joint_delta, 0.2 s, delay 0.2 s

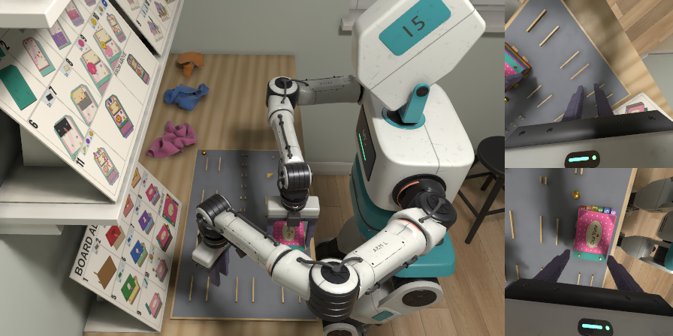R joints 93 -9 -93 90 93 -86 8, 326 127 872, 0 0 -100, -100 -2 0, 92. L joints 103 44 -106 91 99 -83 14, 507 247 884, 0 0 -100, 51 86 0, 26. Torso joints 307. Base. Camera 417 828 1863, 1 -70 -71, -100 -2 1

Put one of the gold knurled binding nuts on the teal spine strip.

R521667508559523485326461 L505496502510503496513500 T496 B500500500
